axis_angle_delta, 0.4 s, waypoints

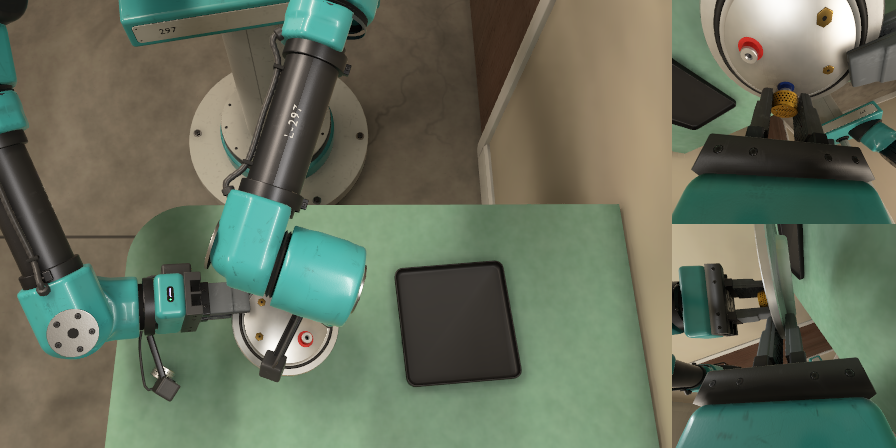R 730 -80 970, 3 96 -29, -2 -29 -96, 8. L 735 6 980, -21 -9 -97, -69 -69 22, 29. Camera 944 11 1769, -34 6 -94, 18 98 -1

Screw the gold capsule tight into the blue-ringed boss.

right position: 0.0 0.0 0.1; rotation: 0.98 -0.19 -0.01 0.5; gripper: 0.0
left position: 0.0 -0.1 -0.1; rotation: -0.01 -0.29 -0.96 27.8; gripper: 0.0
